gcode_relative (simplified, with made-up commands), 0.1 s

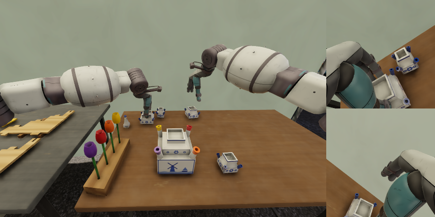R 1003 -42 965, 0 0 -100, 94 34 0, 119, tips 21 -14 152, 30 130 154, 6 130 155. L 899 221 871, 0 0 -100, -98 -18 0, 48, tips 22 -24 153, 30 -93 154, 6 -93 154. Head 10 28. Camera 271 16 1244, 87 15 -47, 17 -98 0

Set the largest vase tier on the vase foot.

T2 G91 G1 X0.0 Y0.1 Z9.6 A0.0 B0.0 C0.0 S33.2
T2 M100 (index) 0.1 1.1 0.0
